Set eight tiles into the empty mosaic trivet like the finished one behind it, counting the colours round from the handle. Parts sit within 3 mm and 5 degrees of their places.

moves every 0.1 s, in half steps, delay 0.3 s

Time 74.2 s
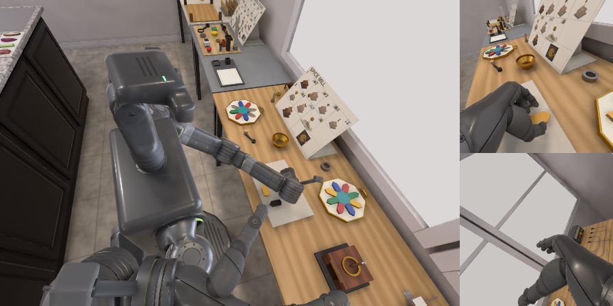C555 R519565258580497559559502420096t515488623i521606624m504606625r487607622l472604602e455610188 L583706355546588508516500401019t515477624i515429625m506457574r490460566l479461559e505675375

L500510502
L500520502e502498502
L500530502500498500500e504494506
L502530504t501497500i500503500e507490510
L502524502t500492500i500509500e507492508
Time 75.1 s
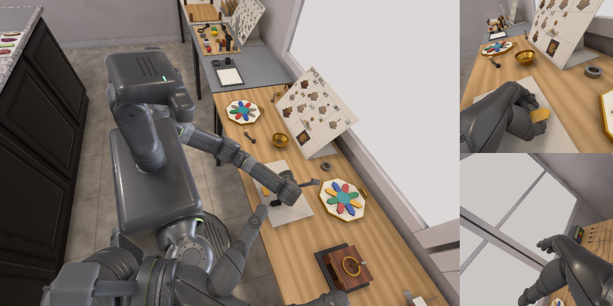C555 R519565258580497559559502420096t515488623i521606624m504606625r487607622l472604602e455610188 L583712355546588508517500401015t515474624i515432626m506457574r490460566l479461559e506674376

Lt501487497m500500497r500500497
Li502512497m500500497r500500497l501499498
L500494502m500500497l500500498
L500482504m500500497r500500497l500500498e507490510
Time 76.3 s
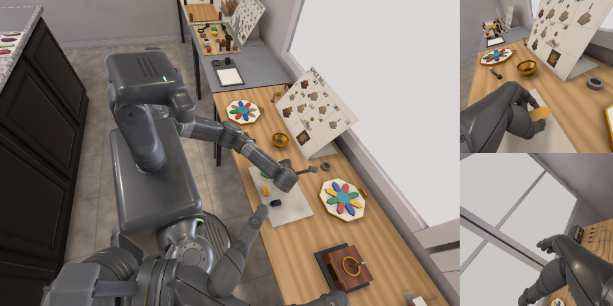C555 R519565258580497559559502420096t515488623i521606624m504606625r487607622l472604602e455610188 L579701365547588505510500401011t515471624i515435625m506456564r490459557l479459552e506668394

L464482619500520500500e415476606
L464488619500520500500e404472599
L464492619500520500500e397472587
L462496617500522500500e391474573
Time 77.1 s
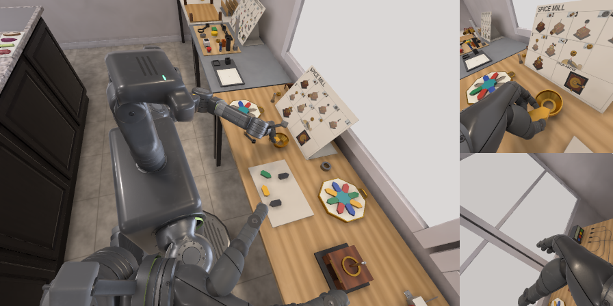C555 R519565259580497559559502420096t515488623i521606624m504606625r487607622l472604602e455610188 L564693410546588491481500402011t515471624i515435625m506455562r490458556l478458551e473659435

L466512617500522500500
L464516617500522500500e421452521
L463522615500520500500e435454516
L465528613500520500500
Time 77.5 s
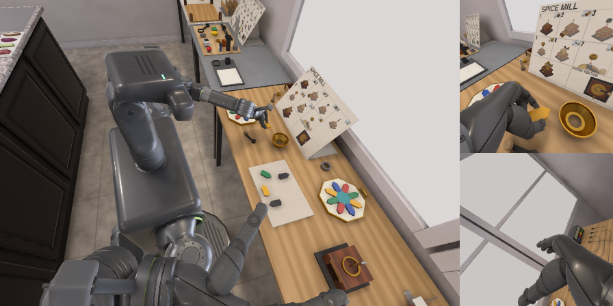C555 R519565259580497559559502420096t515488623i521606624m504606625r487607622l472604602e455610188 L555694436544588484466500406011t515471624i515435625m506455562r490458556l478458551e448649445

L471534600500518500500
L476540586500516500500
L484540557500510500500t500488497r500499499
L490536533500506500500
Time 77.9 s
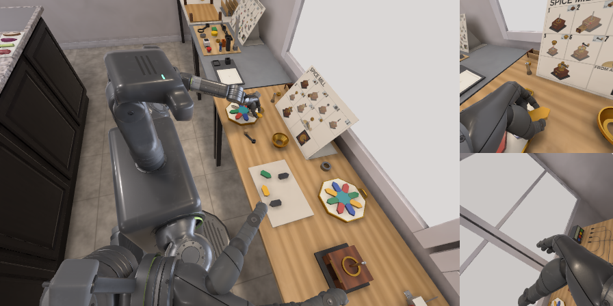C555 R519565259580497559559502420096t515488623i521606624m504606625r487607622l472604602e455610188 L549698456541588478454500411011t515471624i515435625m506455562r490458556l478458551e439643448

L497524510
hold
hold
hold
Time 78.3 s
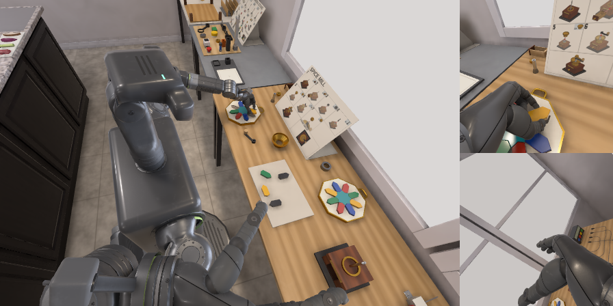C555 R519565259580497559559502420096t515488623i521606624m504606625r487607622l472604602e455610188 L544706469540588475446500416011t514471624i515435625m506455562r490457556l478458551e437643448

L504500500
hold
hold
hold
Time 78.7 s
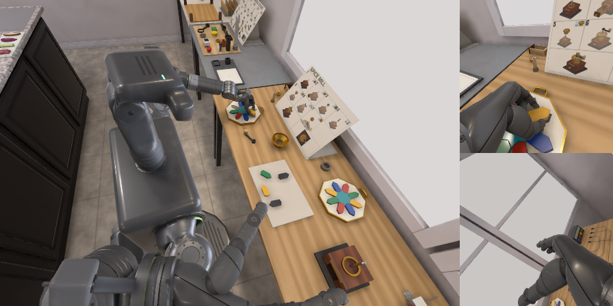C555 R519565259580497559559502420096t515488623i521606624m504606625r487607622l472604602e455610188 L544707469540588475447500416011t514471624i515435625m506455562r490457556l478458551e437643448

hold
L502498498
L504498496
hold
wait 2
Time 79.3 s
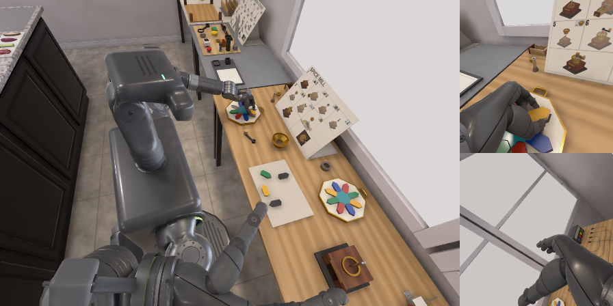C555 R519565259580497559559502420096t515488623i521606624m504606625r487607622l472604602e455610188 L544707469540588475447500415011t514471624i515435625m506455562r490457556l478458551e438643448

hold
L502500498
L504504496500498500500
L504508496
L504510498
L502510502
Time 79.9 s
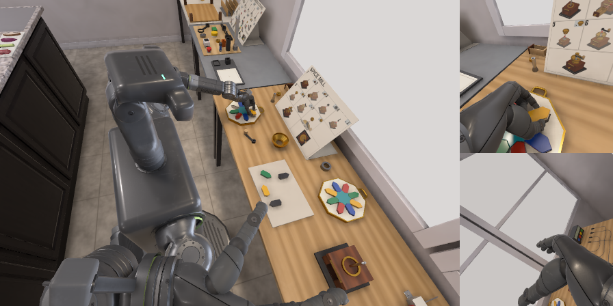C555 R519565259580497559559502420096t515488623i521606624m504606625r487607622l472604602e455610188 L544707468540588475447500415011t514471624i515435625m506455562r490457556l478458551e438643447

L500510502
L500510502
L500506500
L502504500
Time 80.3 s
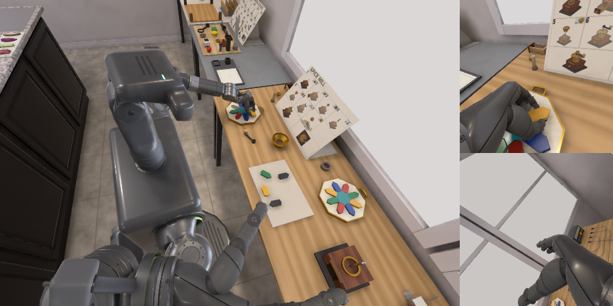C555 R519565259580497559559502420096t515488623i521606624m504606625r487607622l472604602e455610188 L545709468540588475447500415011t514471624i515435625m506455562r490457556l478458551e438644447

hold
hold
hold
L502498500t500494499i501506499
Lt500499500i500501500
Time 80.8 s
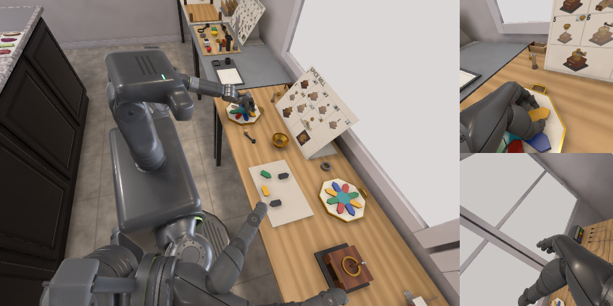C555 R519565259580497559559502420096t515488623i521606624m504606625r487607622l472604602e455610188 L544711468540588475447500415011t514471624i515435625m506455562r490457556l478458551e438645447

Lt500501500i500499500
Lt500501500i500499500
Lt500502500i500498500
Lt500503500i500498500
Lt500504500i500497500m500500501r500500501
Lt501503500m500501505r500501502l500500503
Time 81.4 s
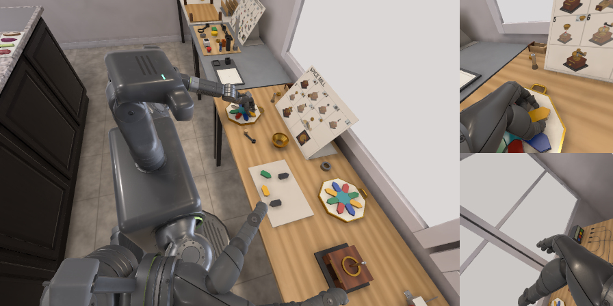C555 R519565259580497559559502420096t515488623i521606624m504606625r487607622l472604602e455610188 L544711468540588475447500415015t514474624i515433625m506455562r490457556l478458551e438645447

L502492498i500498500m500501506r500502506l501502505
L502480496m500500506r500501504l501503504
L505462482m500499504l501502504
L505448462500500498500m500500502r500502503l501501503
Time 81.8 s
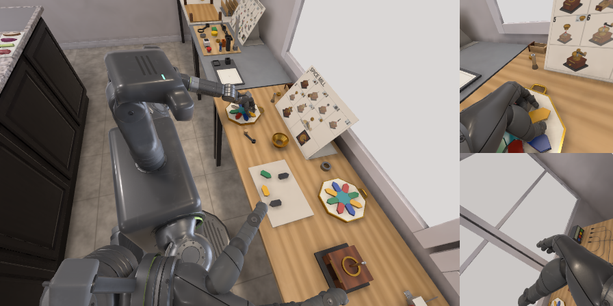C555 R519565259580497559559502420096t515488623i521606624m504606625r487607622l472604602e455610188 L544711468540588475447500415019t515477624i515430626m506456566r490458558l478458553e438645447

L509444431m500500502r500502503l500500502
L510450405498500496500m500500502r500501503l500500502
L513460387496500496500m500500502
L514470381496502494500m500500502r500499502e508504499
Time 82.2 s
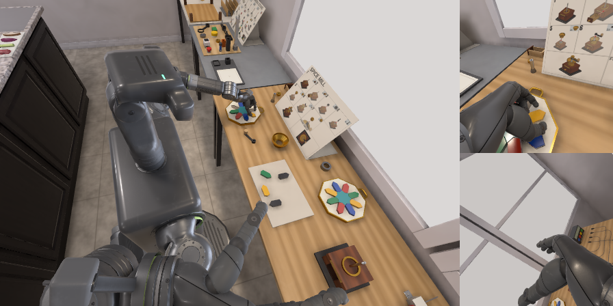C555 R519565259580497559559502420096t515488623i521606624m504606625r487607622l472604602e455610188 L545703463541588475447500415020t515477624i515429626m506456570r490460563l479461558e436643448

L514480379496502494500
L514486379m500500502
L514490377496500496500
L514494377496502494500
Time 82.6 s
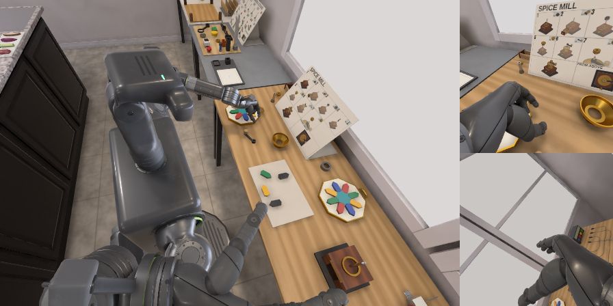C555 R519565259580497559559502420096t515488623i521606624m504606625r487607622l472604602e455610188 L547695438544586473447501415020t515477624i515429626m506456573r490460566l478461559e437643447

L514502377496502494500e549546483
L514504377496502494500e559550478
L514508377496500496500e566558470
L512514377496500496500e568564461
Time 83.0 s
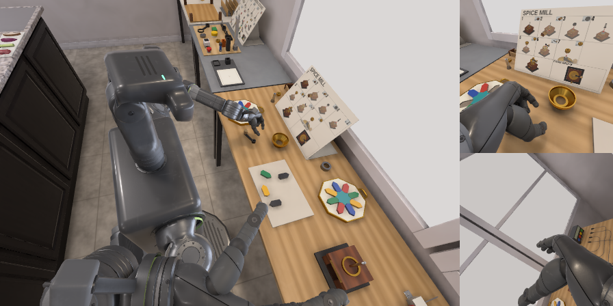C555 R519565259580497559559502420096t515488623i521606624m504606625r487607622l472604602e455610188 L550693414547583471447500415020t515477624i515429626m506456574r490460566l479461559e445651445

L512518379498500496500e569566451
L512526381498502494500e566568444
L513532391496502494500e556564440
L510540409e542556443
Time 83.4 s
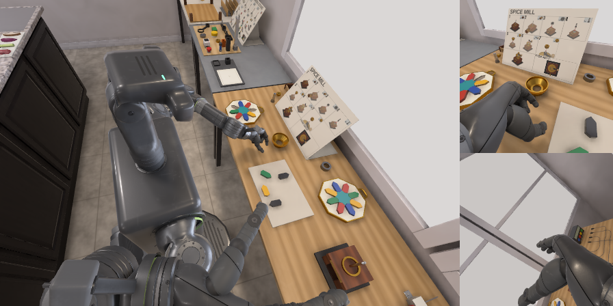C555 R519565259580497559559502420096t515488623i521606624m504606625r487607622l472604602e455610188 L552695392549581469447500415020t515477624i515429626m506456574r490460566l479461559e455660440

L506540439498500498500e523540456
L504536468
L501524490
hold
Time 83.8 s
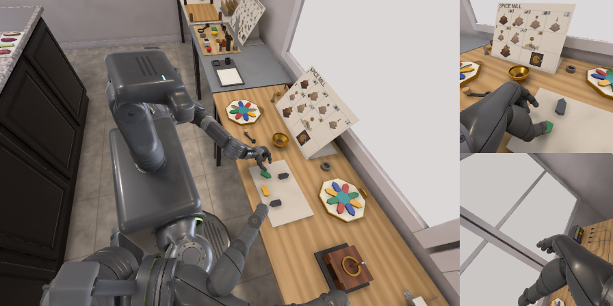C555 R519565258581497559559502420096t515488623i521606624m504606625r487607622l472604602e455610188 L554702371552579467446500416020t515477624i515429626m506456574r490460566l479461559e466673429

hold
hold
hold
hold
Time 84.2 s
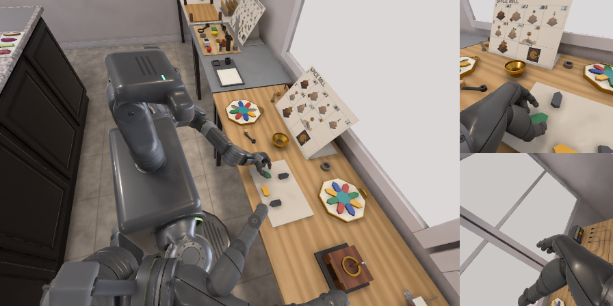C555 R519565258580497559559502420096t515488623i521606624m504606625r487607622l472604602e455610188 L554706369552579467446500416020t515477624i515429626m506456574r490460566l479461559e467676425

hold
L502500504
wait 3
L500510504
L500520504
L500530502
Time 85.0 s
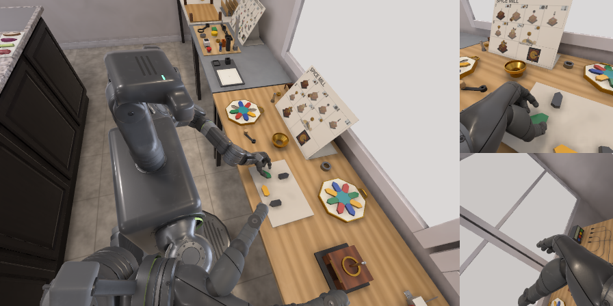C555 R519565258580497559559502420096t515488623i521606624m504606625r487607622l472604602e455610188 L554706369552579467446500416020t515477624i515429626m506456574r490460566l479461559e467676425

L502530502t500497500i500503500
L502524502t500491500i500509500
L500516502t500497499i500503499
Lt500493498i501507498m500501498r500500499l500500499
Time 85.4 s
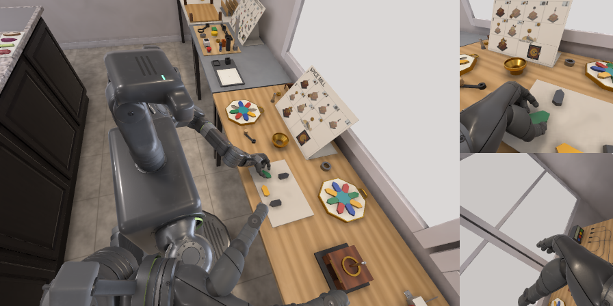C555 R519565258580497559559502420096t515488623i521606624m504606625r487607622l472604602e455610188 L554711369552579467446500416019t515477624i515429626m506456574r490460566l479461559e466678425

Lt501488497i502512497m500500497r500500497l501500497
Lt501487497i502513497m500500497
L502500502m500500497r500500497l501499497
Lm500500497r500500497
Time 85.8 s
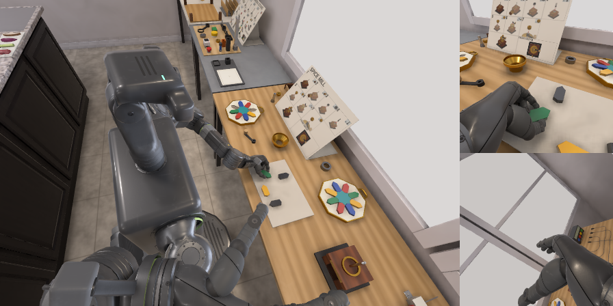C555 R519565258580497559559502420096t515488623i521606624m504606625r487607622l472604602e455610188 L554713369552579467446500416011t515472624i515434625m506456573r490460565l478461559e465678424

L502494502m500500497l500500498
L502482504m500500497r500500497l500500498
L501466516500498500500e505482516
L498448536500494500500m500500497r500499497l500499498e500472526
L496440562500488500500e488464535
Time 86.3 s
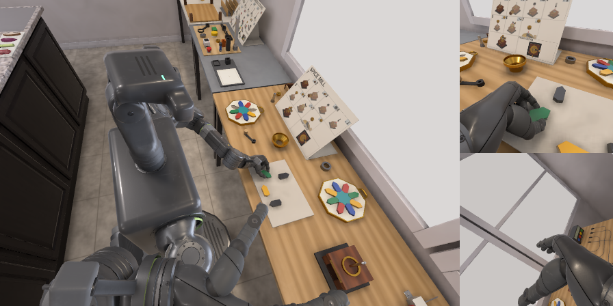C555 R519565258580497559559502420096t515488623i521606624m504606625r487607622l472604602e455610188 L554712369552579467446500416011t515471624i516435625m506456569r490460561l479460555e465678424

L494442589500482500500m500500497l500499498e475460542
L493452609500478500500m500499498r500499499e463456545
L492462619500476500500e457454545
L492472621500474500500e454456539
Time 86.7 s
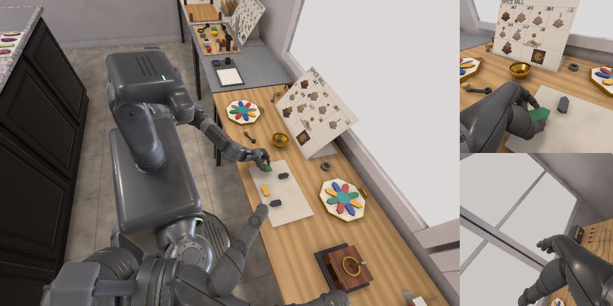C555 R519565258580497559559502420096t515488623i521606624m504606625r487607622l472604602e455610188 L553703376553579469449500414011t515471624i516435625m507456565r490459558l478459553e465674429

L492480621500474500500r499499499l500499499e454458533
L492484621500474500500e456460529
L492490621500474500500e458462525
L492494619500474500500e461466521
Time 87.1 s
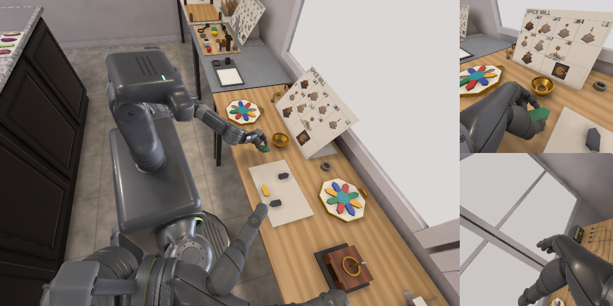C555 R519565259580497559559502420096t515488623i521606624m504606625r487607622l472604602e455610188 L552695398558579478464500407011t515471624i516435625m507455563r490458557l478459551e457665437

L492496621500474500500
L492502623500474500500
L494504621500474500500
L492510623502474502500
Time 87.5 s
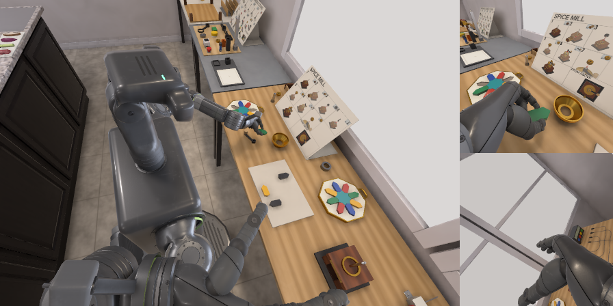C555 R519565259580497559559502420096t515488623i521606624m504606625r487607622l472604602e455610188 L550693422561579488481500402011t515471624i516435625m507455563r490458556l478458551e448657442

L492514619500474502500e490484507
L492520619500474500500e494488504
L494526617500474500500e502496502
L495536605502478500500
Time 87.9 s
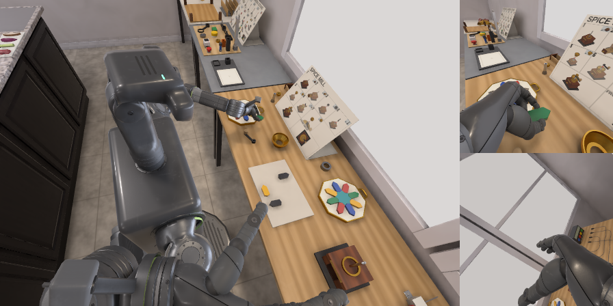C555 R519565259580497559559502420096t515488623i521606624m504606625r487607622l472604602e455610188 L548694447562579499499500400011t515471624i516435625m507455563r490458556l478458551e443653444

L496544586502482500500
L498544558500488500500
L500538532500492500500
L501524512
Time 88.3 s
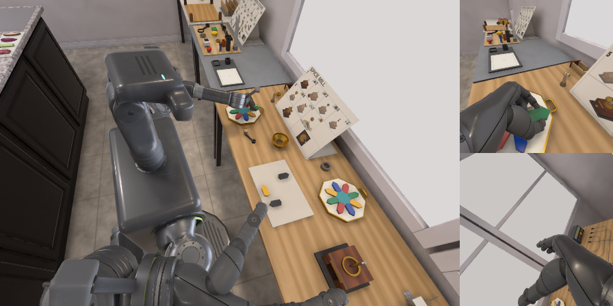C555 R519565259580497559559502420096t515488623i521606624m504606625r487607622l472604602e455610188 L546699471561579509516500401011t515471624i516435625m507455563r490458556l478458551e443652445

hold
L502502500
hold
Lt502488497r500499500
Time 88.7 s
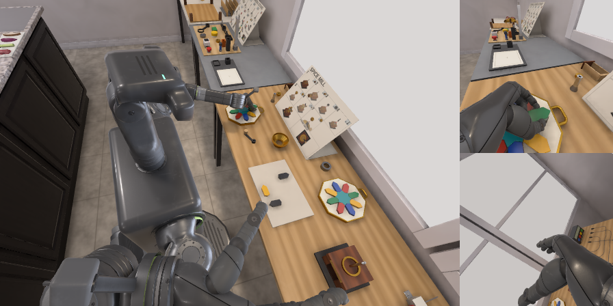C555 R519565259580497559559502420096t515488623i521606624m504606625r487607622l472604602e455610188 L546707479560579513521500402011t515471624i516435625m507455563r490458556l478458551e445656443

hold
hold
hold
L502498498
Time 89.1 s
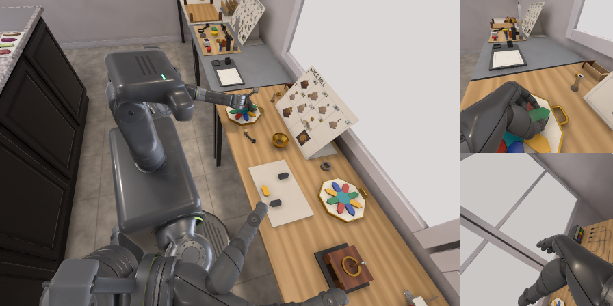C555 R519565259580497559559502420096t515488623i521606624m504606625r487607622l472604602e455610188 L546707479560579513521500402011t516471624i516435625m507455563r490457556l478458551e445656443

hold
hold
hold
L504500500
L504502500500502500500
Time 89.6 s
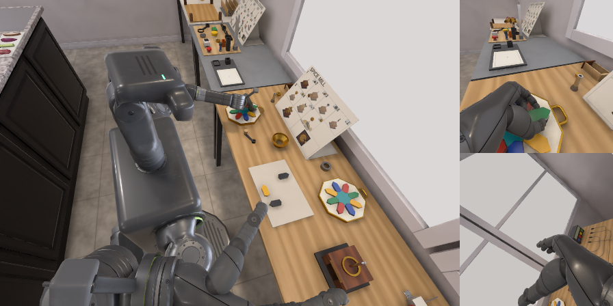C555 R519565259580497559559502420096t515488623i521606624m504606625r487607622l472604602e455610188 L546707479560579513521500402011t516471624i516435625m507455563r490457556l478458551e445656443

L504504500
L502508500
L502510500
L502512498
L500510498
L500510498
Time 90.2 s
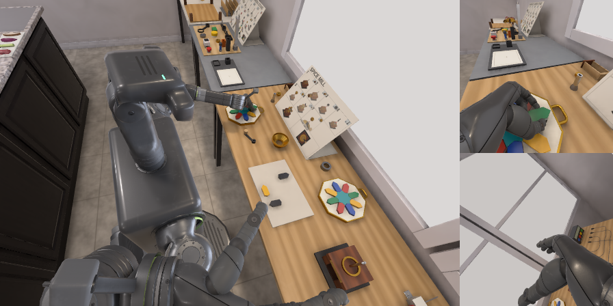C555 R519565259580497559559502420096t515488623i521606624m504606625r487607622l472604602e455610188 L546708479560579513521500402011t516471624i516435625m507455563r490457556l478458551e446656443

L502508500
L502504500
hold
hold
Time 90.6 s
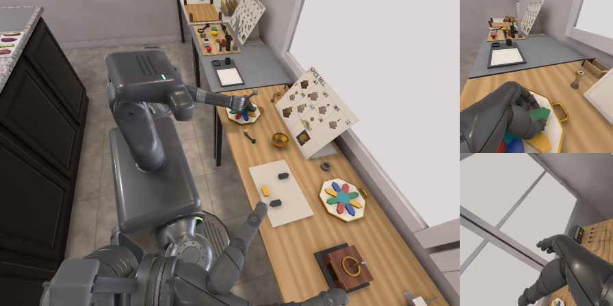C555 R519565259580497559559502420096t515488623i521606624m504606625r487607622l472604602e455610188 L546710479560579513521500402011t516471624i516435625m507455563r490457556l478458551e445657443

hold
L502498500t501491498i500509498
Lt500497499i500503499
Lt500501500i501500500
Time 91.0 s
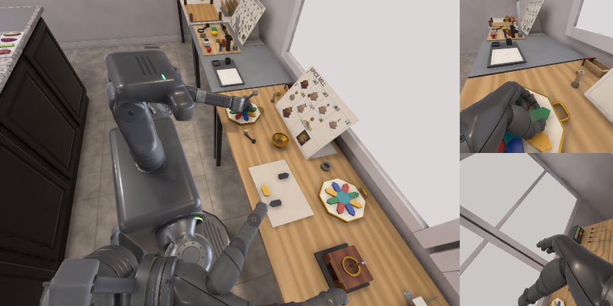C555 R519565259580497559559502420096t515488623i521606624m504606625r487607622l472604602e455610188 L546711479560579513521500402011t516471624i516435625m507455563r490457556l478458551e446657443

L502498500t500501500i501499500
Lt500502500i500498500
Lt500502500i500498500
Lt500503500i500497500m500500501
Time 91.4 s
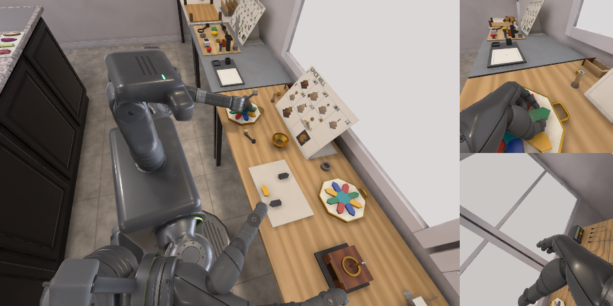C555 R519565259580497559559502420096t515488623i521606624m504606625r487607622l472604602e455610188 L546711479560579513521500402013t516473624i516434625m507455563r490457556l478458551e446657443

Lt500503500m500501505r500500503l500501501
L502494498m500500506r500501504l501502505
L502484496500502502500i500499500m500500506r501504505l501503505
L503468486500506502500i499499500m500500505r500502505l501502505
